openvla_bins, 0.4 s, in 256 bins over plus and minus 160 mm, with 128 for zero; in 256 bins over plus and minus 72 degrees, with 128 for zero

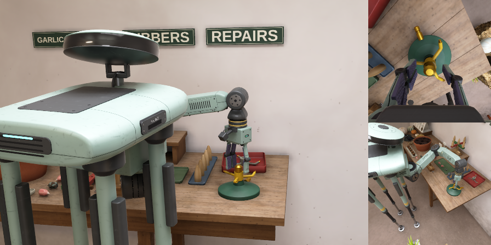R 192 154 1783, 4 96 26, 64 17 -75, 60. Base. Camera 720, -4 -96 -26

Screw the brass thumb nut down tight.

128 121 126 128 128 128 128 128 128 128
